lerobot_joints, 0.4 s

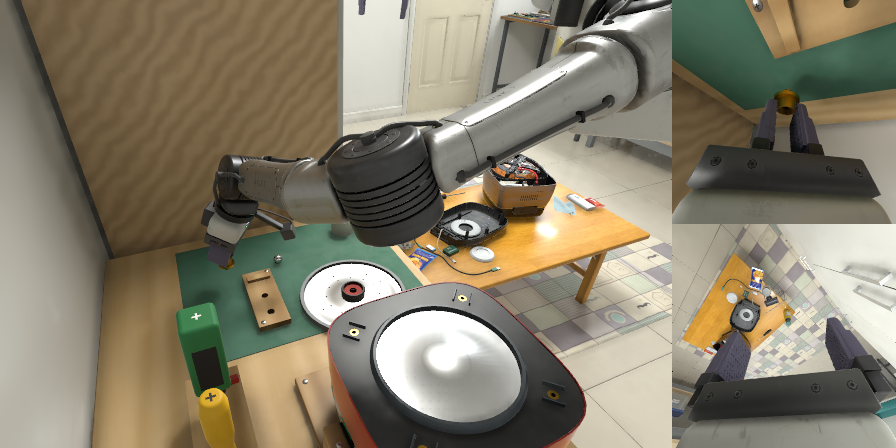R joints 102 65 -84 110 101 -98 133, 473 -339 411, 6 7 -100, 100 6 7, 94. L joints 67 42 -91 79 57 -57 54, 637 301 77, 38 5 -93, -11 99 0, 20. Torso joints 406. Base. Camera 257 856 558, 23 -80 -55, -96 -27 -1
{"right_j1.pos": 101.5, "right_j2.pos": 64.8, "right_j3.pos": -84.3, "right_j4.pos": 110.1, "right_j5.pos": 100.6, "right_j6.pos": -98.0, "right_j7.pos": 133.5, "right_grip.pos": 100, "left_j1.pos": 67.4, "left_j2.pos": 42.3, "left_j3.pos": -90.5, "left_j4.pos": 79.1, "left_j5.pos": 57.0, "left_j6.pos": -57.3, "left_j7.pos": 54.0, "left_grip.pos": 21, "t1.pos": 406.2, "forward.pos": 0.0, "left.pos": 0.0, "turn_left.pos": 0.0}

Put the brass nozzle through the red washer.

{"right_j1.pos": 101.6, "right_j2.pos": 64.8, "right_j3.pos": -84.3, "right_j4.pos": 110.1, "right_j5.pos": 100.6, "right_j6.pos": -98.0, "right_j7.pos": 133.5, "right_grip.pos": 100, "left_j1.pos": 64.7, "left_j2.pos": 51.4, "left_j3.pos": -93.1, "left_j4.pos": 101.0, "left_j5.pos": 47.4, "left_j6.pos": -61.5, "left_j7.pos": 68.8, "left_grip.pos": 13, "t1.pos": 406.0, "forward.pos": -0.2, "left.pos": -0.2, "turn_left.pos": 0.0}
